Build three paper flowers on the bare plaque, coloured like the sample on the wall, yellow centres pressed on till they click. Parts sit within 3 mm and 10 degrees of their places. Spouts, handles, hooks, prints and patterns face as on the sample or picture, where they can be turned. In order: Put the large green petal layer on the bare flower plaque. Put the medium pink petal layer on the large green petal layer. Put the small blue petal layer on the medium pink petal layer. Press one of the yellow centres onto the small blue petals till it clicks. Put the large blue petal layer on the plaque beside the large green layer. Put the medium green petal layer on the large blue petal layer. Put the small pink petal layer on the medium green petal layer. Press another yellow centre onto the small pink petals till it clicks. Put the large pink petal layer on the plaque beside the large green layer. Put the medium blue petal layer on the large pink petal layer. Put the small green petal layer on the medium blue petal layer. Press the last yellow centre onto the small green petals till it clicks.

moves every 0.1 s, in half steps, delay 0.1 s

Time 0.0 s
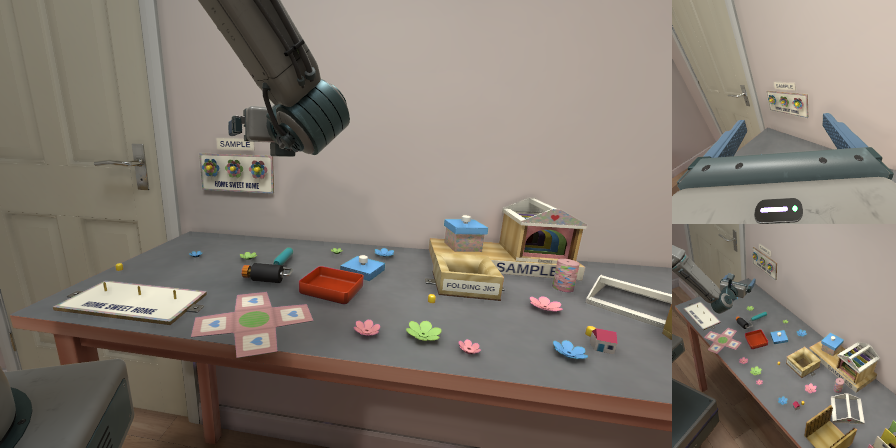C515 R465501407458508590591504542110e439435316

hold
B495500500
B482500500
B466500500
B457500500
B461500500
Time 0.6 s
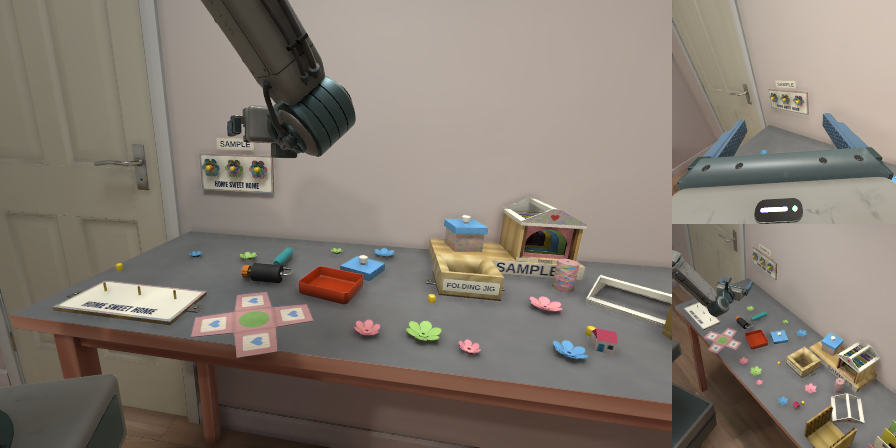C515 R468501396458508590591504542110e442435305

B476500500
hold
hold
hold
hold
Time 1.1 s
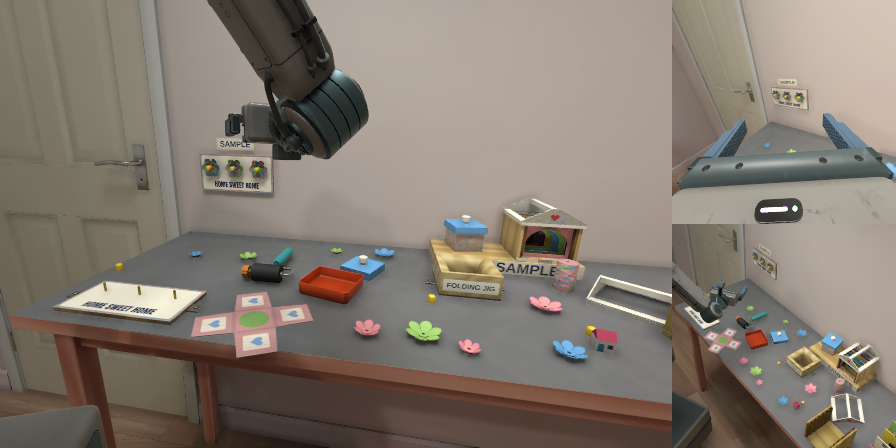C515 R469501390458508590591504542110e443435299

hold
hold
R502502499500502500500
R506504498498504501500
R509506496496506500500
R514508492491510499500
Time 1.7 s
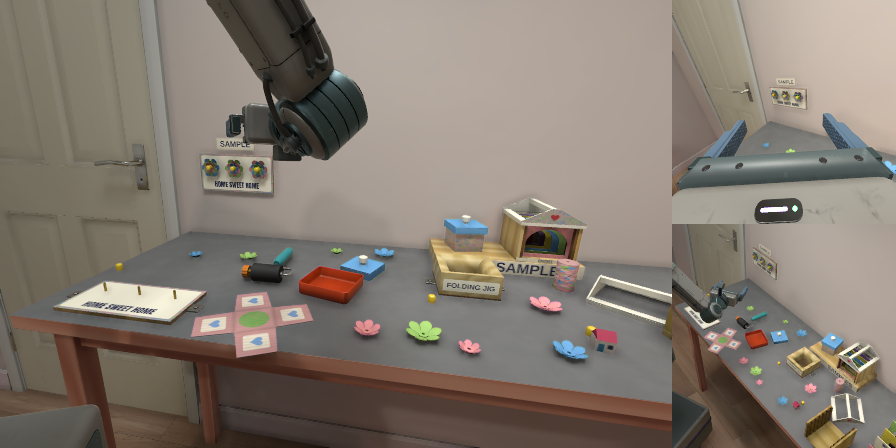C515 R470502390460509591592505540110e443434299

R521514489489514500500
R531520485486520502500
R539528484481526501500
R543532480478530500500
R547534478477532503500
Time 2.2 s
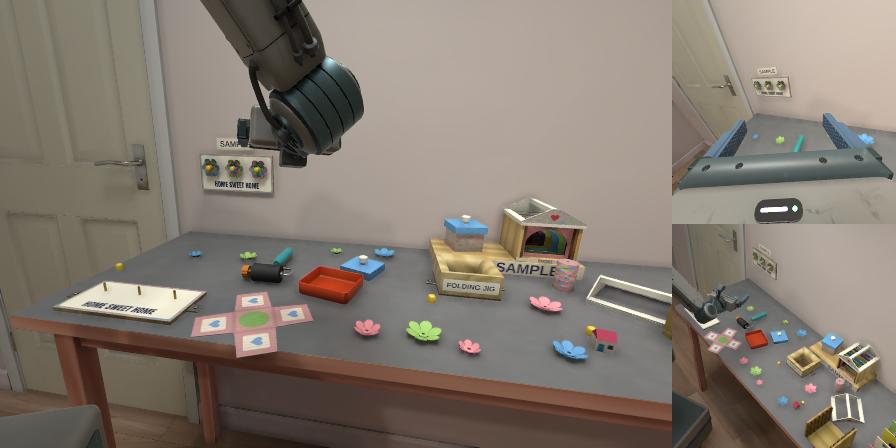C515 R478507386477522595597510521110e438433296

R549534477477532503460
R549534477476532504460
R549536477476532504473
R549536477476532504500
R549538477476532504500
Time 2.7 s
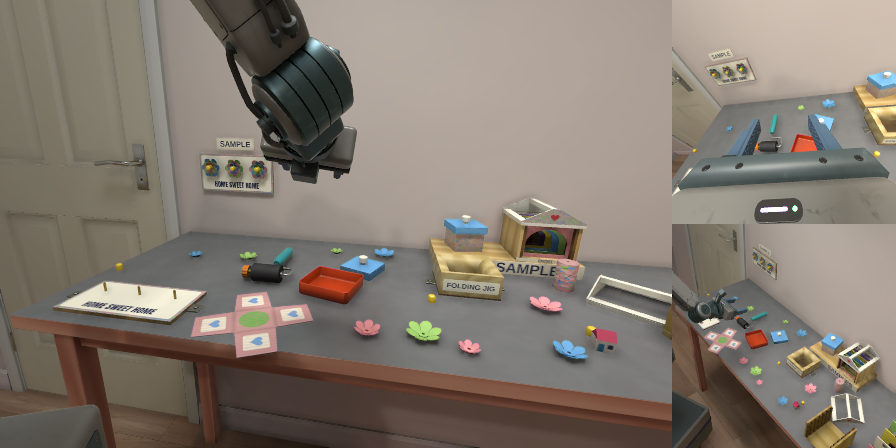C515 R491517380503541591598515490068e434431293

R549538477476532504500
R551538476476532506500
R551538476476532506500
R552542474476532506500
R550544475477530507500
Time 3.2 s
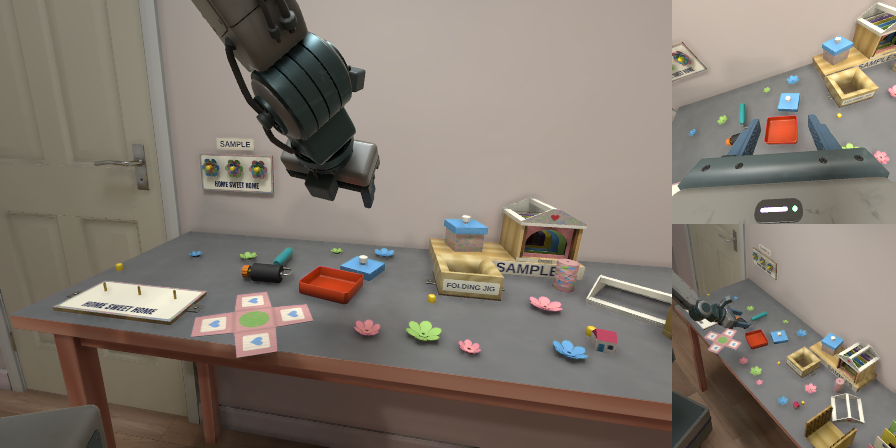C515 R504527373524560576591514460068e434432294

R553544476475530508500
R553546476475530508500
R553548476475530508500
R552552474476530510500
R555556475476530510500
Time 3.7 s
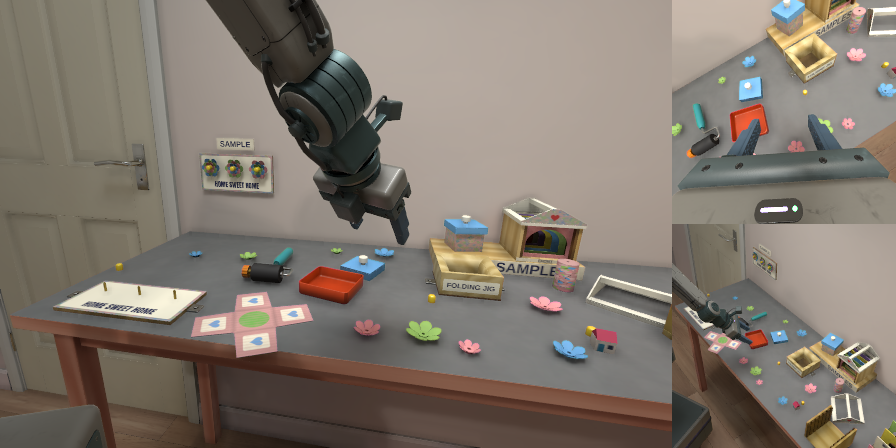C515 R517539367536576554576509436068e441434300

R555560475475530513500
R553566476475528513500
R546568476479526511500
R541566478482522510500
R529558486488516507500
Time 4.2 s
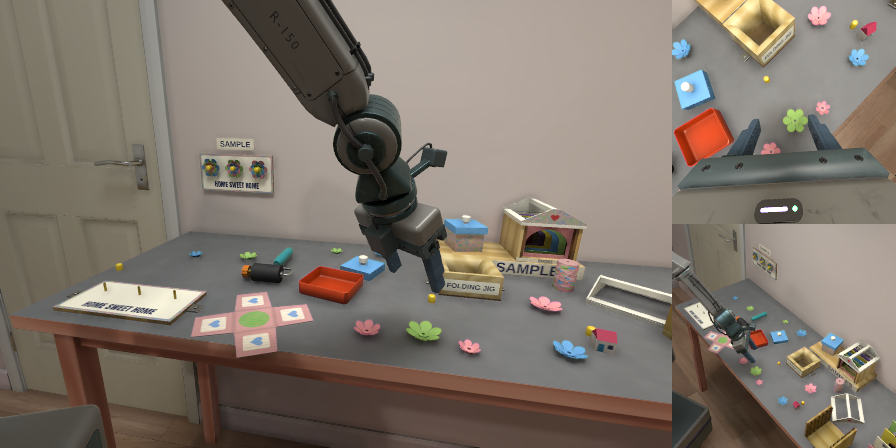C515 R530555361537588529559502419068e448443320

R517548493492508506500
R507534495496504502500
R501522497
R499512498
R500508500
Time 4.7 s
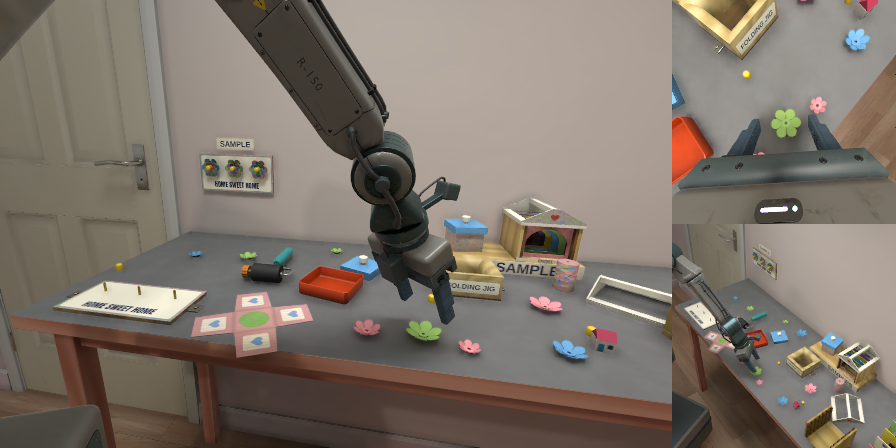C515 R532564360537590524555500417068e452448325

hold
hold
hold
R502504499
R504512500
R503518501
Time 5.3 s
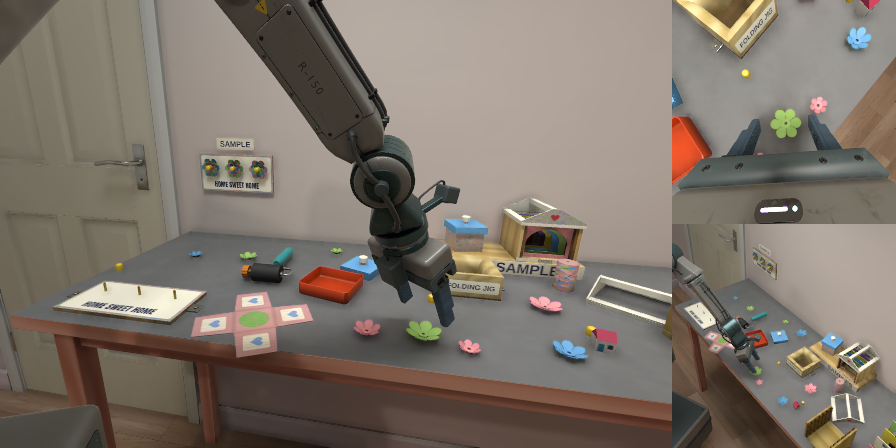C515 R532565360537590524555500417068e454448325

R500518500
R500518500
R502520499
R501520502
R500518500
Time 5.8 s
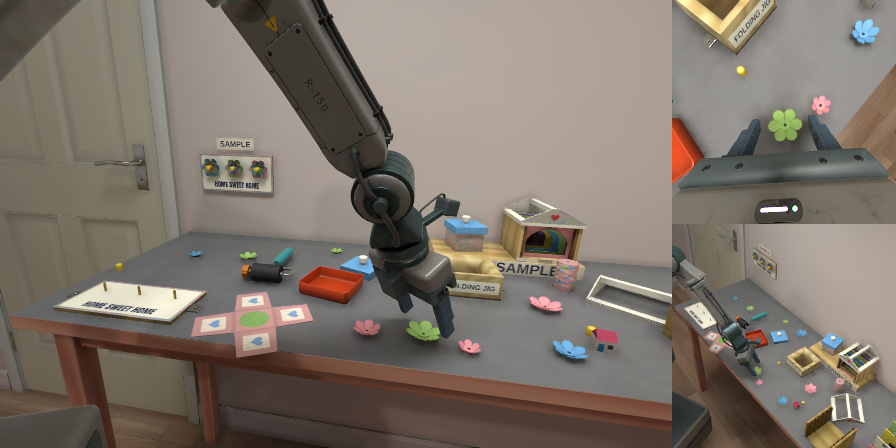C515 R533570360537590524555500417068e457450325

R498516501
R499514498
R500508500
R500504500
hold
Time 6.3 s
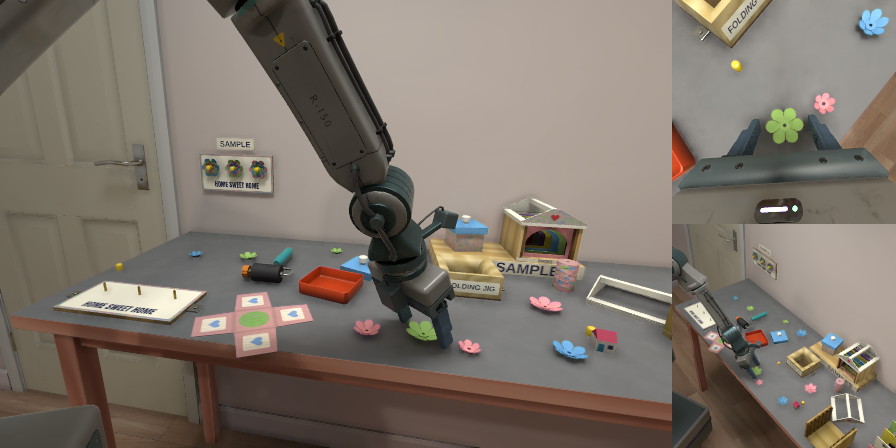C515 R533573360537590524555500417068e460451325

hold
R500500500
hold
hold
R499500498
R499500498500500500486
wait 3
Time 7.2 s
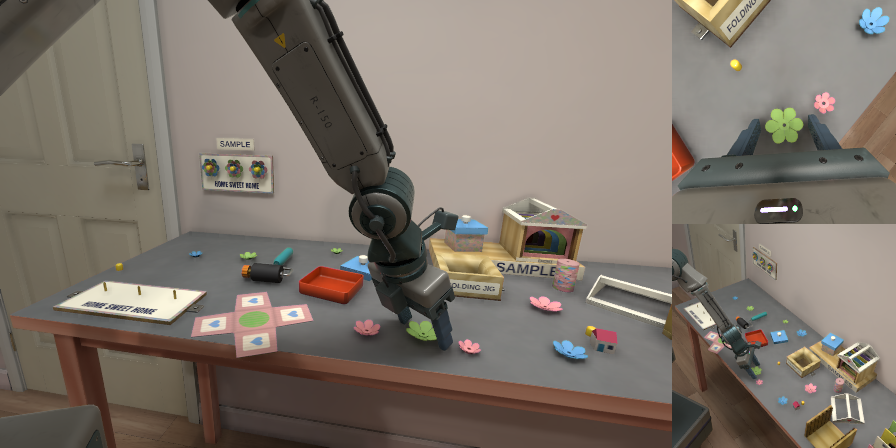C515 R533573360537590524555500417068e460451324

hold
hold
R499500498500500500497
R499498498500500500495
R500500500
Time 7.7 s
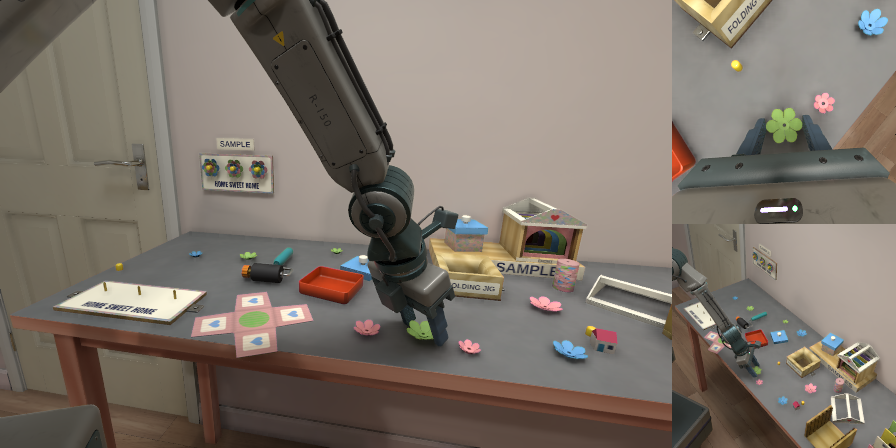C515 R533573360537590525555500417051e460451324

R500498500
R500494500
R500484500
R497472499
R494458500500498500500
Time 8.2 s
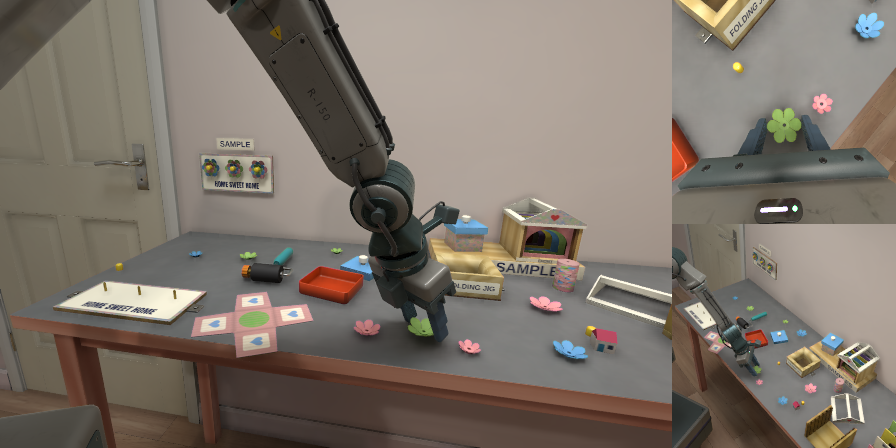C515 R533570360537590524555500417050e457450325

R486448502500494500500
R466440508500488500500
R444438511498482501500
R420446516499472503500
R402458520499466503500
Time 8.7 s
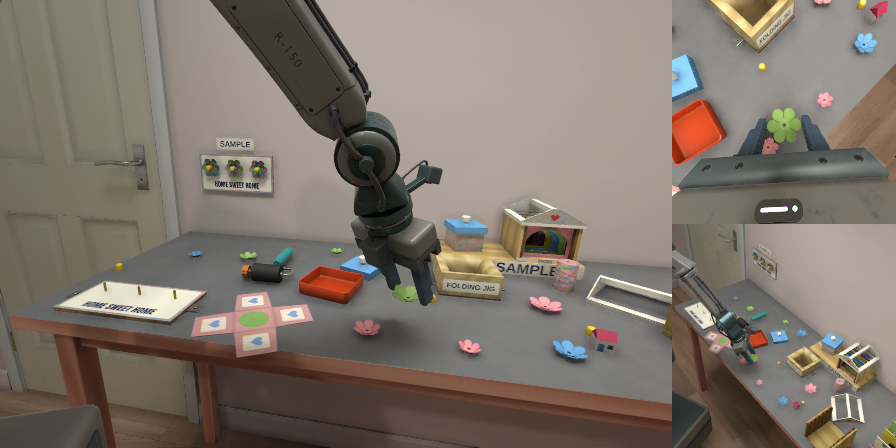C515 R522555362533590529566500425050e443441320

R394472521499462503500
R392484522496460502500
R396494522496460502500
R398498521498460501500
R400498520499460503500
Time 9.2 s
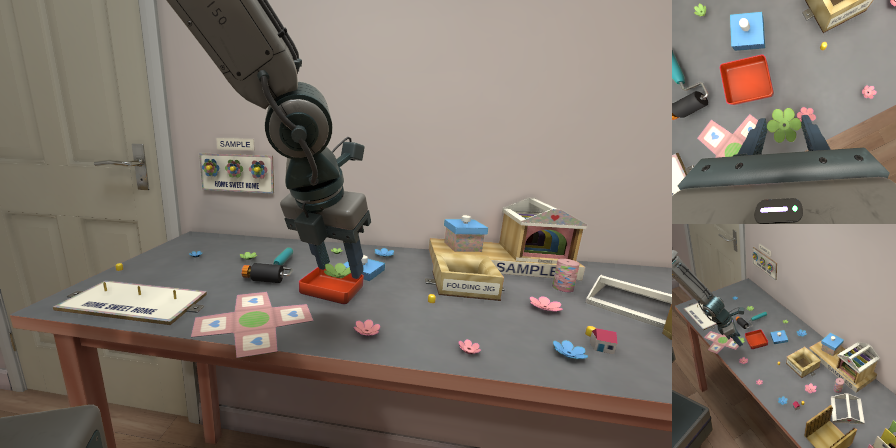C515 R495551367520591536588499452050e433434309

R402500520499460503500
R405500521498460501500
R406500520498460501500
R410500518498460501500
R413500519501460502500
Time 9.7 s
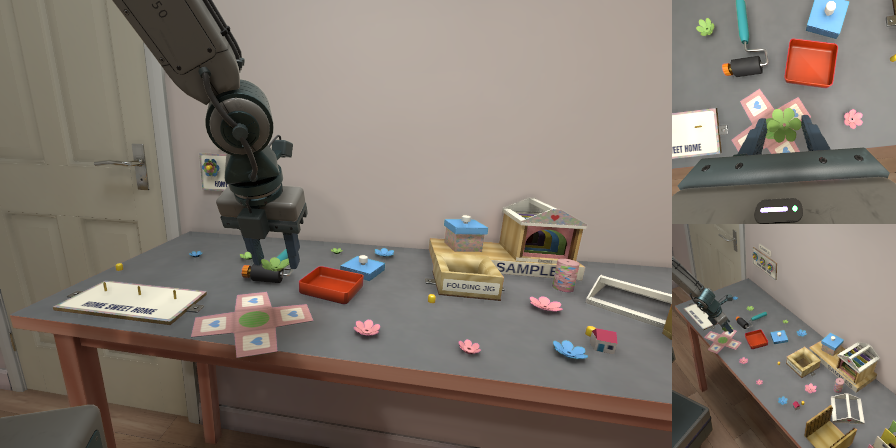C515 R470551372506592539599500485050e427432304

R413500519501460502500
R414498517500462500500
R414500517500462500500
R415500519501460502500
R416500518501460502500
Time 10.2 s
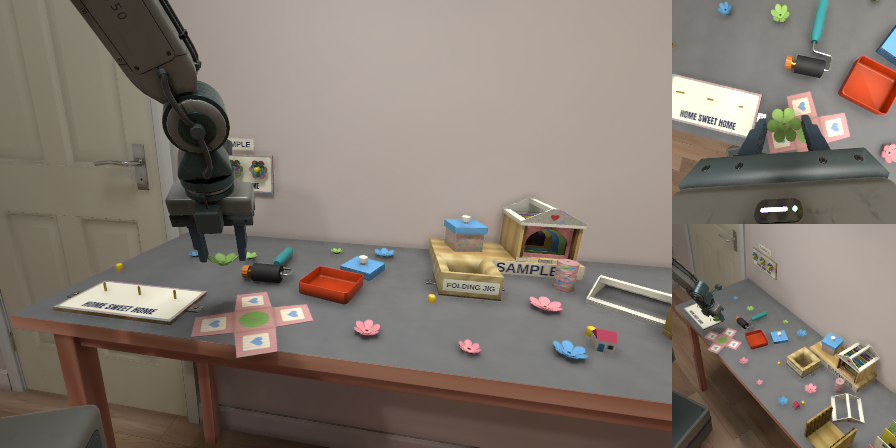C515 R448551377492592539598500520050e424431302

R418500517503460501500
R416502518503460501500
R416504518503460501500e500502511
R416506518501460502500
R420510516501462502500
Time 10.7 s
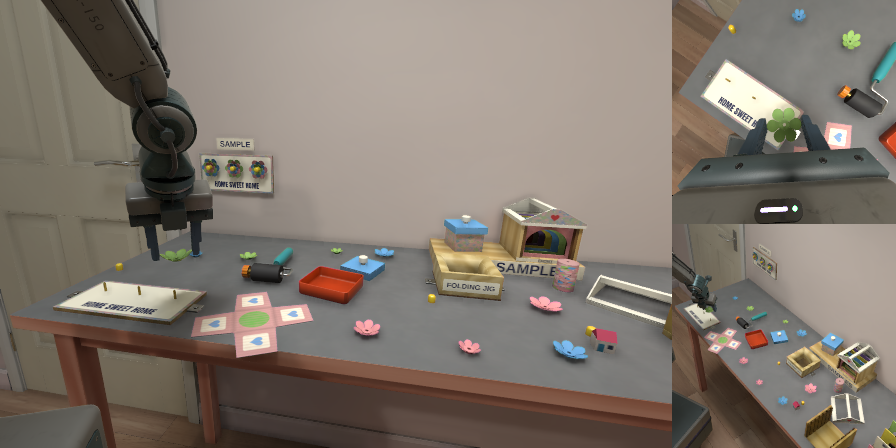C515 R426552381478591535585500553050e423432305

R425514517503464501500
R430520514503468501500
R442524511502474504500
R454528510501478502500
R473530507501486502500
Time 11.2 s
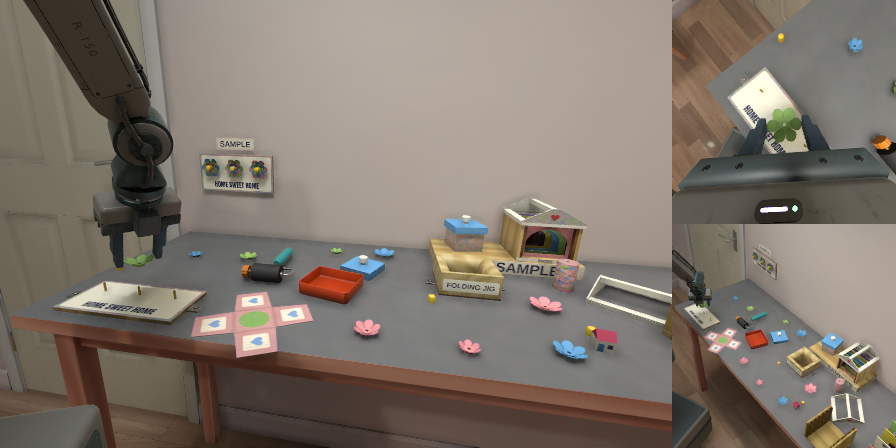C515 R410557385468590529567500574050e423435314

R482528503501492502500
R492522501
R498516501
R500510500
R500506500
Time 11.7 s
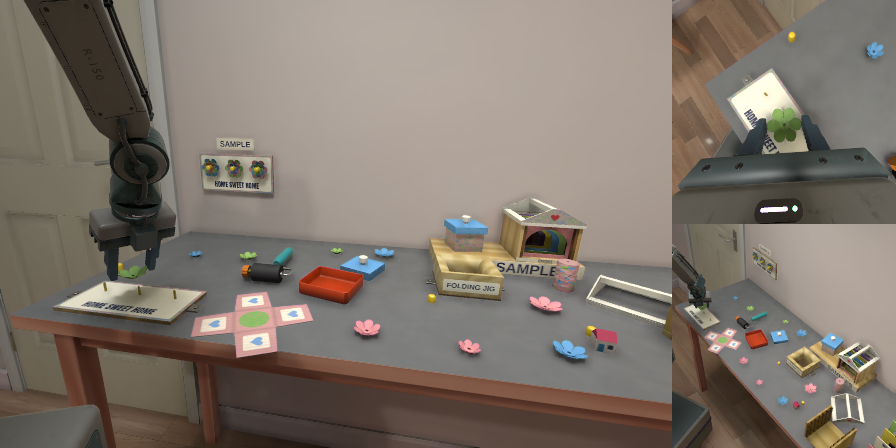C515 R408563385466590528565501576050e425437319

R500502500
hold
hold
R500500500
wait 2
R504504498
R506508500
R508510499
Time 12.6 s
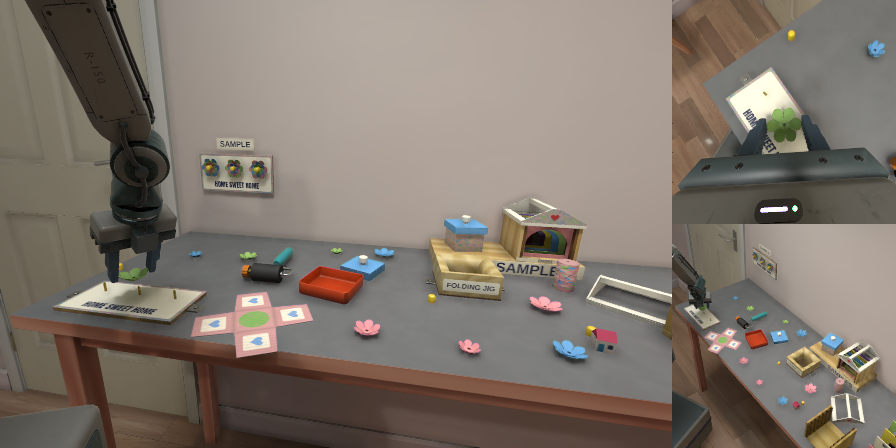C515 R408563385466590528565501576050e426437320

R507510501
R504512500
R503512501
R500512500
R500512500
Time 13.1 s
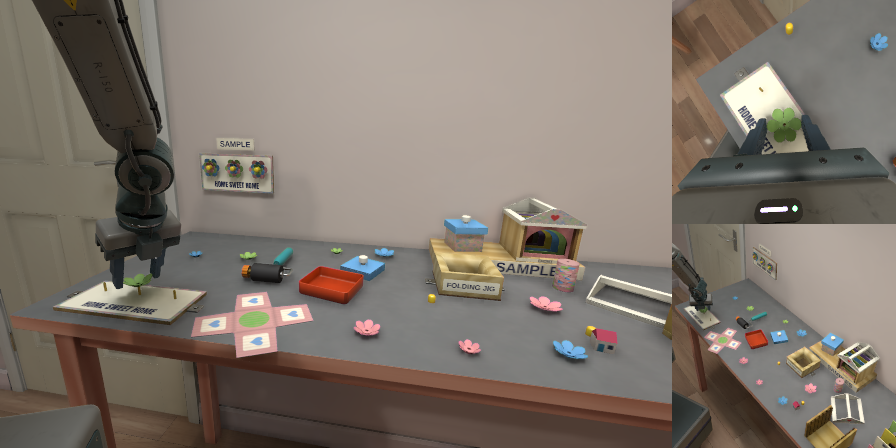C515 R409566385466590528565501576050e428439322

R500512500
R500512500
R500512500
R500512500
R500508500
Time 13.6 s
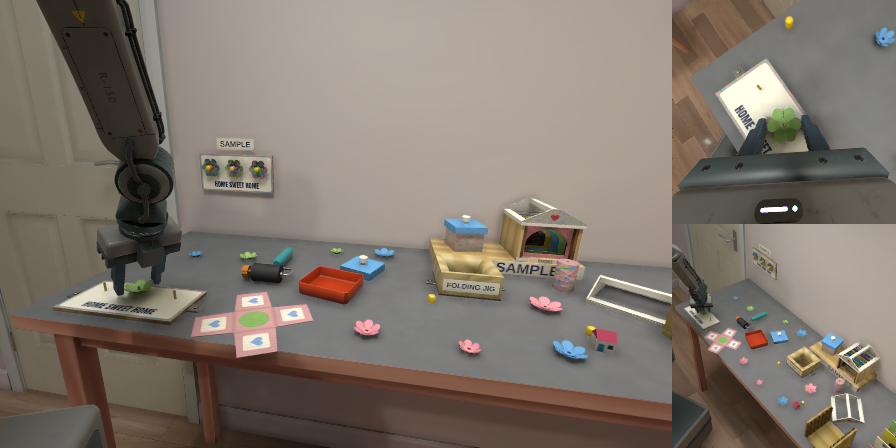C515 R409570385466590528565501576050e430440325

R500504500
hold
hold
R500500500502500499513
hold
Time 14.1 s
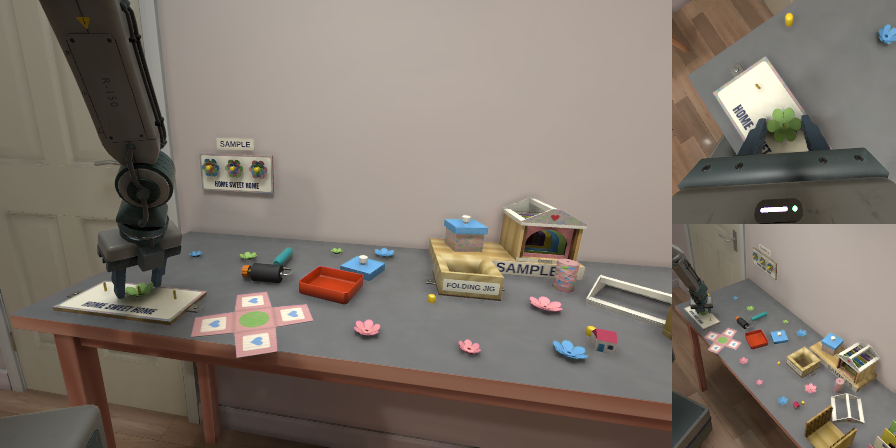C515 R409570385466590528565500576052e430441325

R502498499
hold
hold
R499498498
R500494500
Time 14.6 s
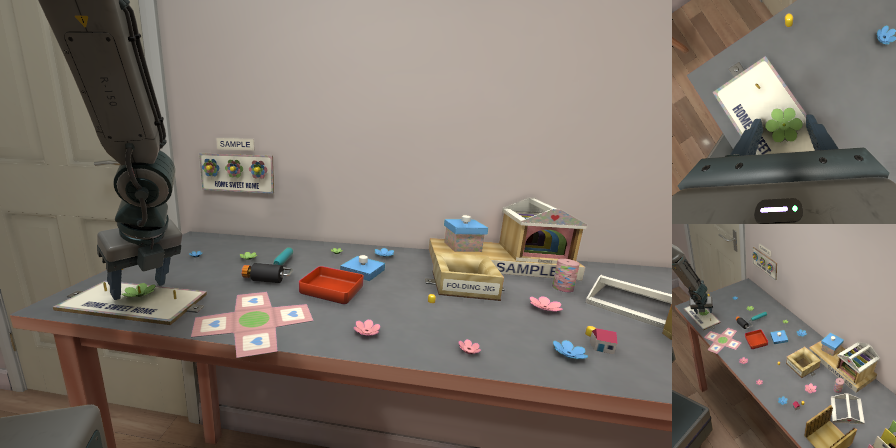C515 R409570385467590529565500576063e430440325

R500486500
R500478500
R502464499
R507450497500504500500
R527444493497514499500
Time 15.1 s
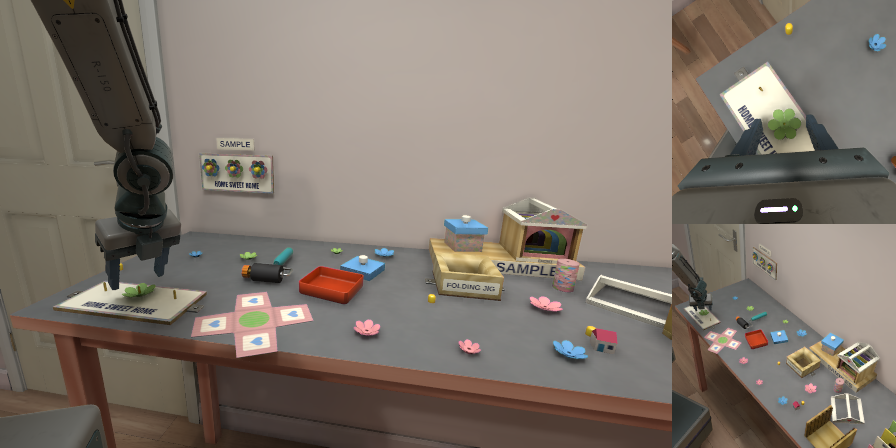C515 R410563385467590529566500575063e426437318

R547446489497524499500
R564456486497530499500
R571470483499534498500
R574480484499538498500
R575486483497538499494
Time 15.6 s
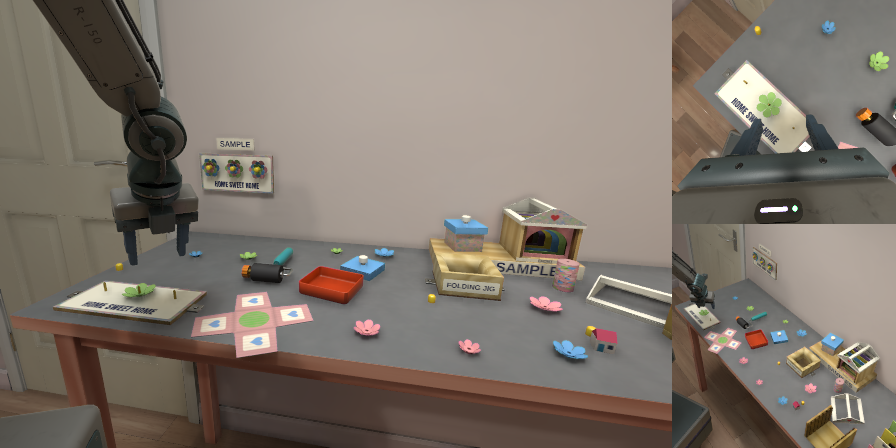C515 R425553382476590536583500555063e423432306

R575492483497538499500
R573496482499536498500
R571498483499536498500
R574498484498538501500
R575500483498538501500
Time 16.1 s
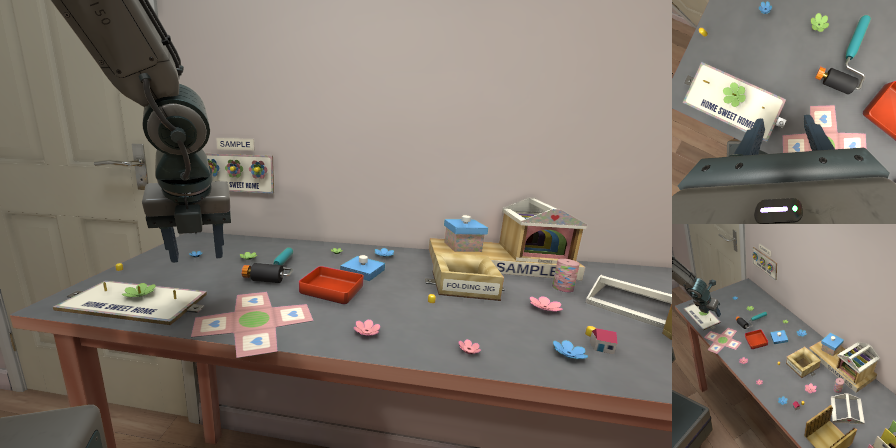C515 R445551377489591540597500525057e424431302

R574500484500538500500
R573500482499538498500
R575500483499538498500
R575500483500536500500
R577500483500536500500
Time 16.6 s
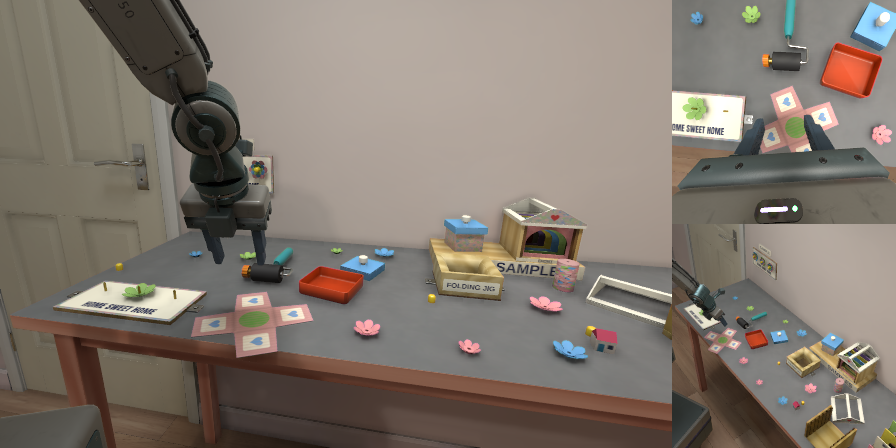C515 R464551373503591541600500492057e426432302

R579500482500538500500
R579500482502538499500
R579502482501538497500
R581504481501536497500
R582508483502536499500
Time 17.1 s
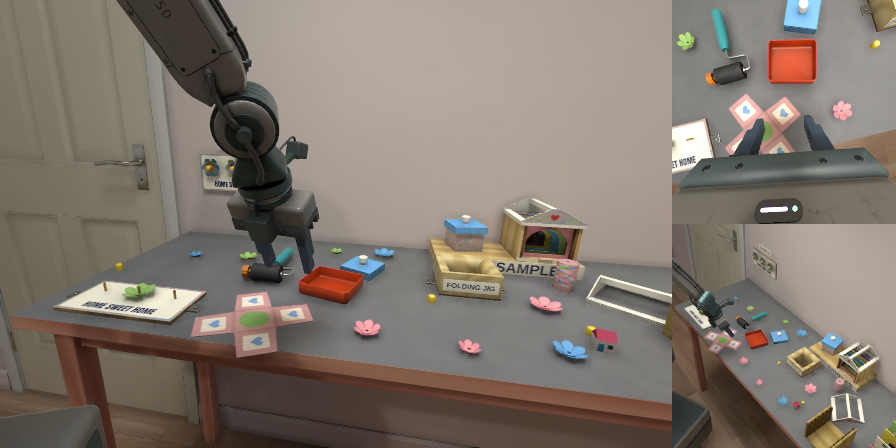C515 R484551368517591538592500460057e430433306

R585510481502538499500
R587518481502538499500
R585526481501536497500e543520534
R577540481501532497500
R563550484501526497500
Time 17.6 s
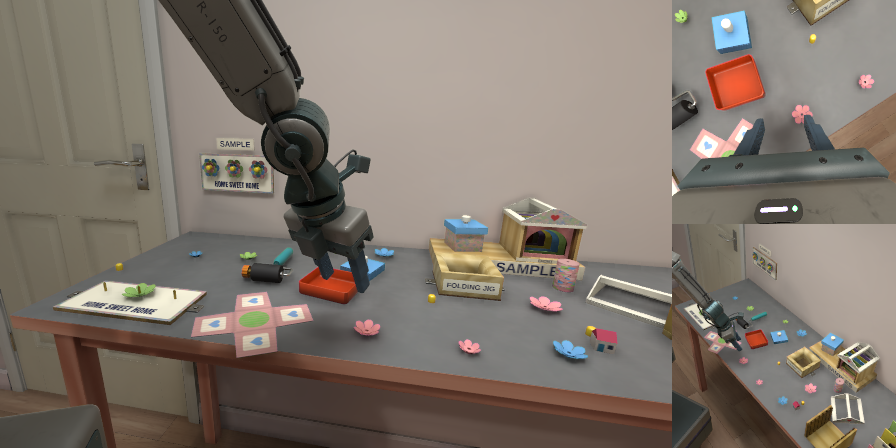C515 R506557363529590532574500433057e439437314

R540550492500516500500
R522544495500508500500
R506532500
R502522499
R500512500
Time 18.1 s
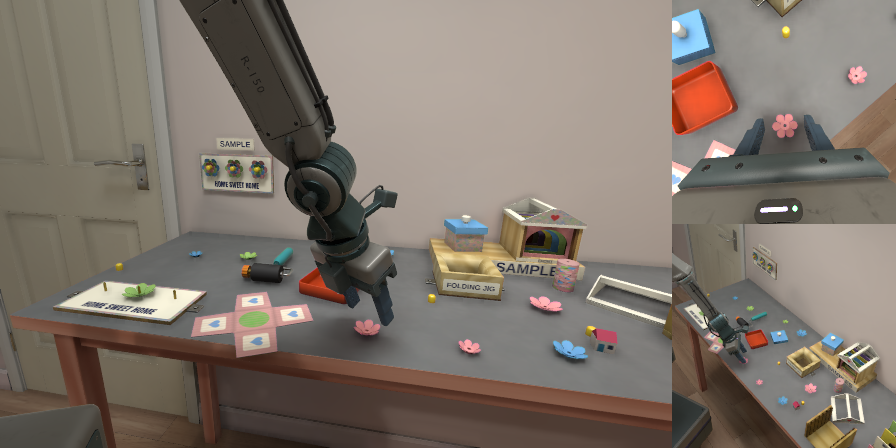C515 R512568362532590530569500427057e451442316

R500506500
hold
hold
hold
R497506499
R497512499
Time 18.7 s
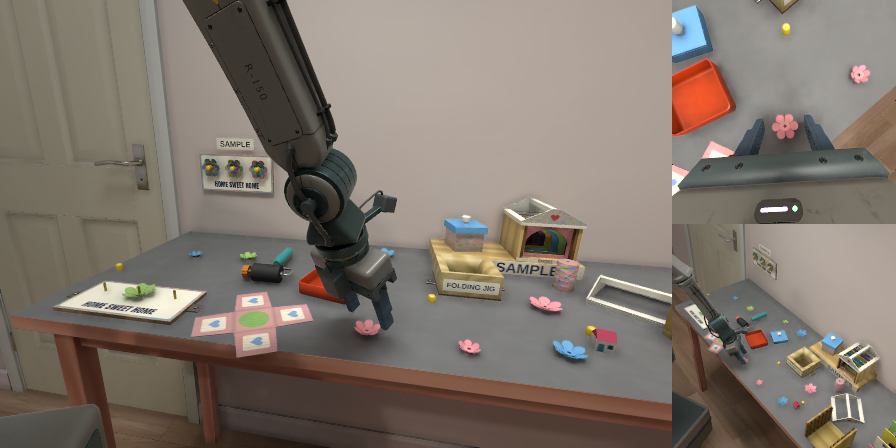C515 R512568362532590530569500427057e453443315

R499516498
R500514500
R500514500
R500512500
R500508500
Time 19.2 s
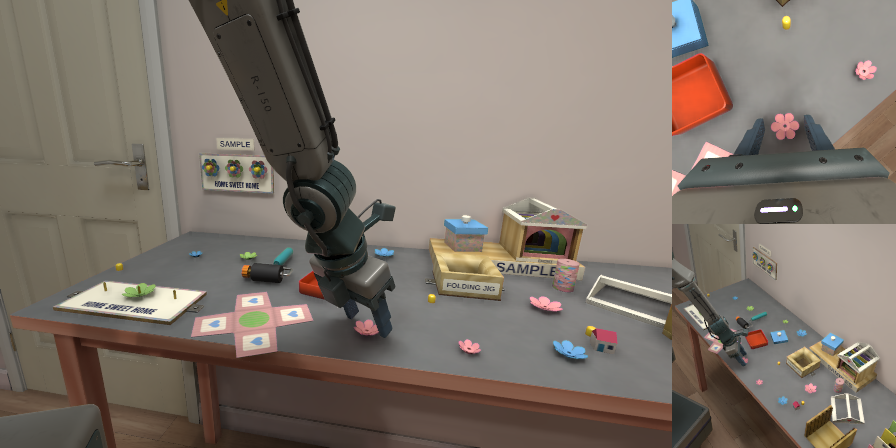C515 R511572362532590530569500427057e458445312

R500504500
hold
hold
hold
R500500500499500498487
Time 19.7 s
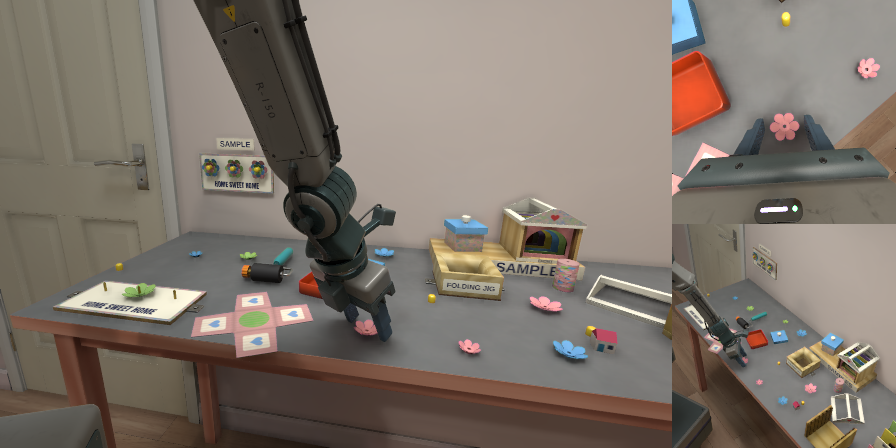C515 R511573362532590530569500427057e459445312

hold
hold
hold
R498500501500500500497
hold
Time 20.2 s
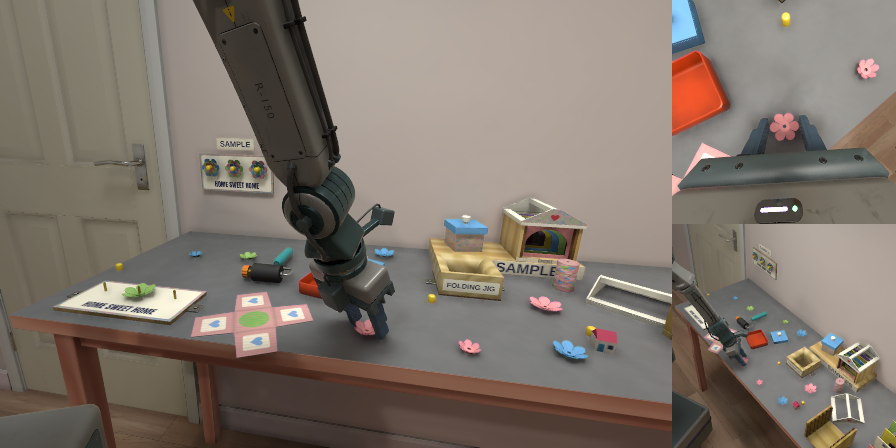C515 R511573362532590530569499427042e459445312

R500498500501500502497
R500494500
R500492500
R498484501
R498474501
